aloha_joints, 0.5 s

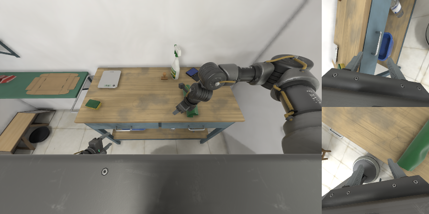R joints 80 29 -96 123 -69 -23 134, 435 -107 1022, 16 28 -95, 71 -70 -9, 70. L joints -4 66 -80 119 43 -22 -38, 298 337 868, 72 -26 -65, -67 0 -74, 69. Torso joints 892. Base. Head 0 59. Camera 118 0 1572, 52 0 -86, 0 -100 0
[-0.075, 1.158, -1.390, 2.073, 0.757, -0.382, -0.659, 0.63, 1.400, 0.513, -1.672, 2.151, -1.205, -0.394, 2.337, 0.63, 0.892, 0.000, 0.000, 0.000, -0.001, 1.028]

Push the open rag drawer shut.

done
